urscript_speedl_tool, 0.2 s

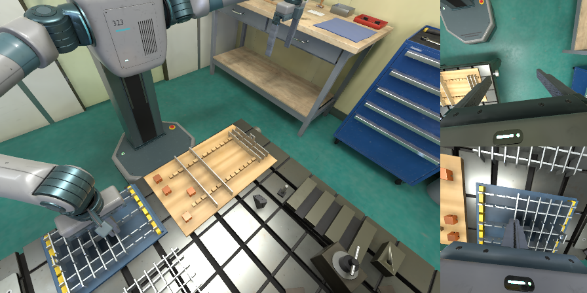R -261 612 172, -1 100 0, -75 0 -67, 3. L 276 362 853, 0 100 0, 72 0 69, 128. Base. Camera 662, 6 77 63, 100 -8 0

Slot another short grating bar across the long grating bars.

speedl(in_tool([0.000, -0.001, 0.033, 0.00, 0.00, 0.00]), a=5) # right
rq_move(255) # right
speedl(in_tool([0.000, 0.000, 0.000, 0.00, 0.00, 0.00]), a=5) # left
rq_move(0) # left
set_base([0.000, 0.000, 0.00])
